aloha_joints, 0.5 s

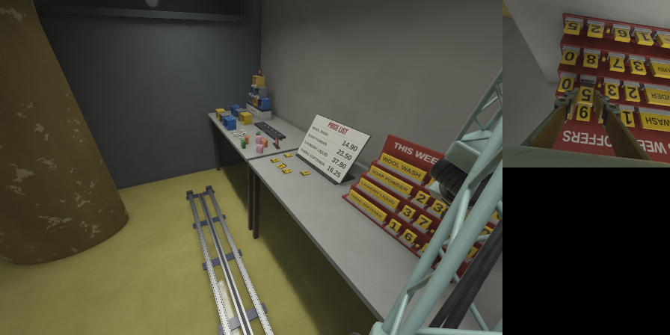R joints 66 20 141 -145 31 -15, 217 -674 210, 0 -75 -66, 100 1 0, 37. Torso joints 38. Base. Head -23 32. Camera 62 175 689, 78 -33 -53, -39 -92 0
[1.156, 0.342, 2.457, -2.529, 0.542, -0.265, 0.21, 0.038, 0.000, 0.000, 0.000, -0.403, 0.557]

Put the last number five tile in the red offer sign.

[1.158, 0.356, 2.465, -2.565, 0.559, -0.234, 0.20, 0.038, 0.000, 0.000, 0.000, -0.402, 0.557]
